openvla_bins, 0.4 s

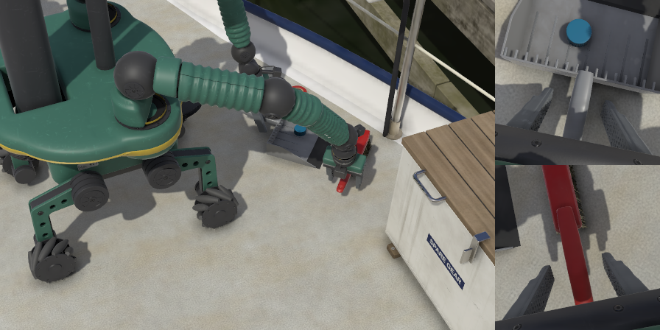R 280 42 2278, 12 44 89, 93 27 -26, 70. L 61 -140 2468, 28 73 62, -37 68 -63, 70. Base. Camera 1736, 0 -69 -73

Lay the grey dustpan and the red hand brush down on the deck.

120 101 70 128 128 128 162 109 81 88 128 128 128 162 128 128 128
